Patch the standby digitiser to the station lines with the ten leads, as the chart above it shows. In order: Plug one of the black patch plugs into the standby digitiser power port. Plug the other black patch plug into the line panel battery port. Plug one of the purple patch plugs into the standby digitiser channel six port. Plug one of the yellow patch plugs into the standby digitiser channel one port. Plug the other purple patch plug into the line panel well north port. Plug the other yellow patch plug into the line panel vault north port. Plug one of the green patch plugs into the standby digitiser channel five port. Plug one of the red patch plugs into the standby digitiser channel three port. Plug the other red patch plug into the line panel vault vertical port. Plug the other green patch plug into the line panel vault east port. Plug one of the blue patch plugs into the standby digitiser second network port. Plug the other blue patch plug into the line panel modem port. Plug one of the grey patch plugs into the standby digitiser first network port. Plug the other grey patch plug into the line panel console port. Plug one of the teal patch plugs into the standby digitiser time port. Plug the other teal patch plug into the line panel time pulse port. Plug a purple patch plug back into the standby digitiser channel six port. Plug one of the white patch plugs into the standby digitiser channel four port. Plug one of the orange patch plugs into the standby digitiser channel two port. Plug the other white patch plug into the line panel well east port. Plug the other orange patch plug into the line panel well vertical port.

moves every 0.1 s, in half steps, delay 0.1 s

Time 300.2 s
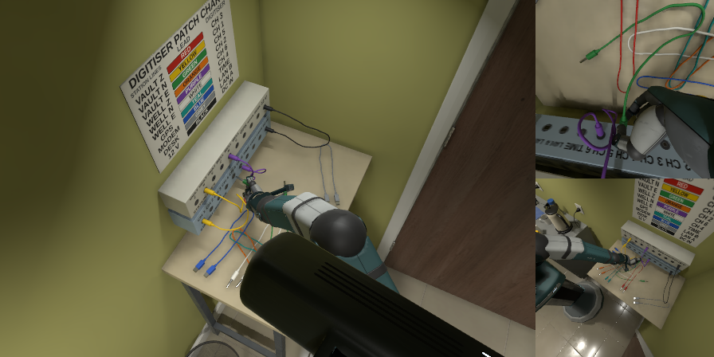C555 R475757422462508592487598486002t519533607i518557609m507545563e526660324

hold
hold
hold
R494500498493500496500
R486502496485500494500
R486500498491500496500
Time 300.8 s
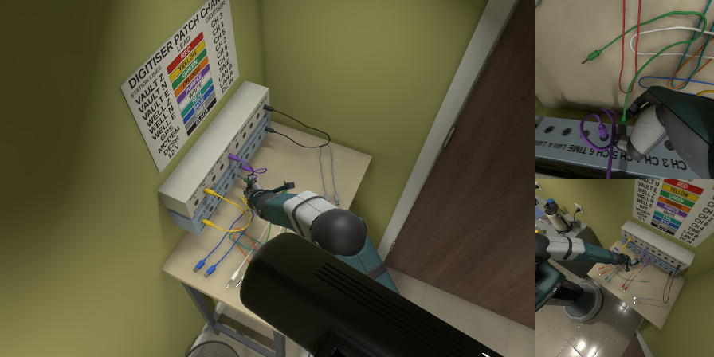C555 R475758422463511592487598483002t519533607i518557609m507545563e525660324

R489500503497498497500
R491500504
R493500504
R495500503
hold
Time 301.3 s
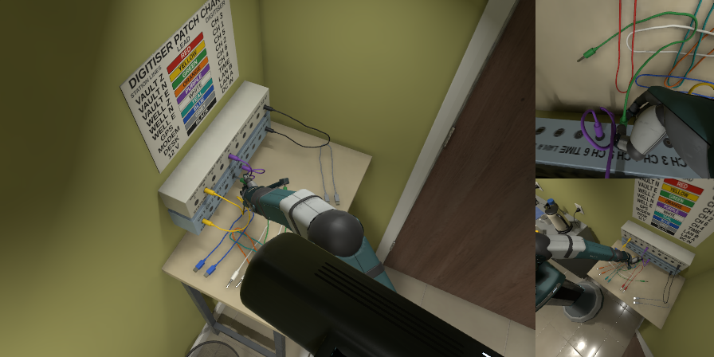C555 R472758423463516591490597478002t519533607i518557609m507545563e524661324

hold
hold
hold
R490498506
R482498512500500500500
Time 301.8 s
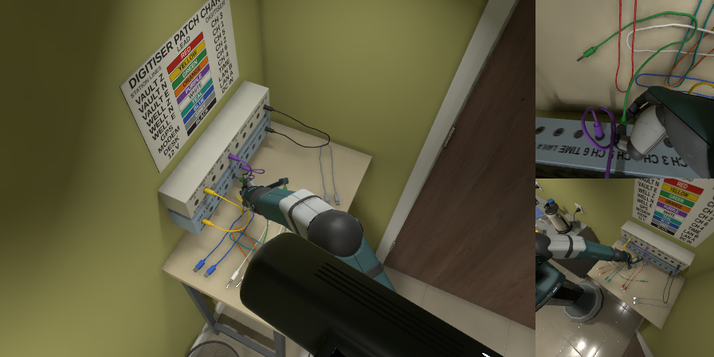C555 R471758423462516591490597479002t519533607i518557609m507545563e524662324

R478498515
R478498515500498500500
R476498514498498499500
R475496516
R478498515
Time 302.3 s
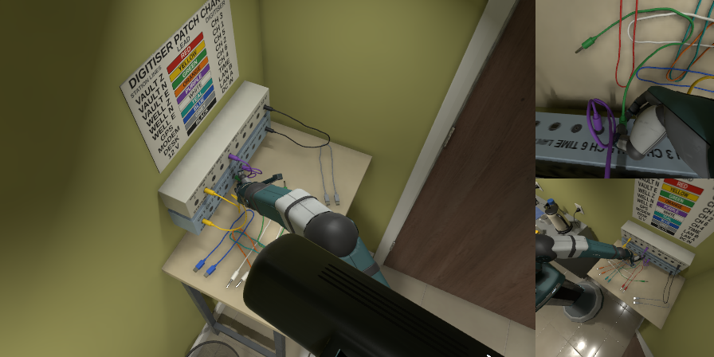C555 R467758426462518591491597477002t520533607i518557609m507545563e522665325

hold
hold
hold
R498498501t500518490
R500500500t499513494i503487492m500500502
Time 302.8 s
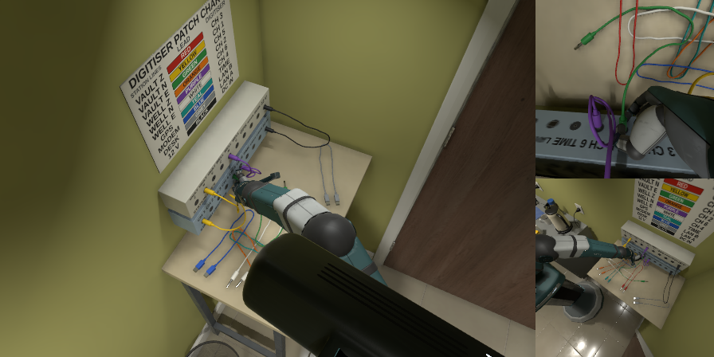C555 R466758427461518591491597477003t520533607i518557609m507545563e522667325

R502500499t498503498i501499496m500499507
Rt497496500i499508498m500498508
R506498491t497494501i499509499m500499506
R511498480t498493501i499509500
R521494466t499497500i499504500m499501504
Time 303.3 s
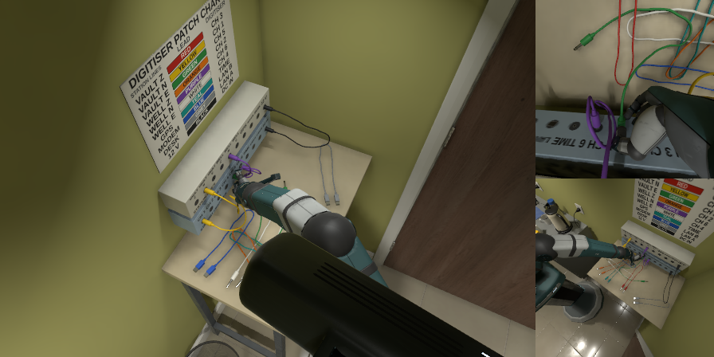C555 R466758425461517591491597477009t517529607i518564607m507543571e522665325

R530492456t500500499i500501500
R533492453i500499500
R530492456
R520496472
hold
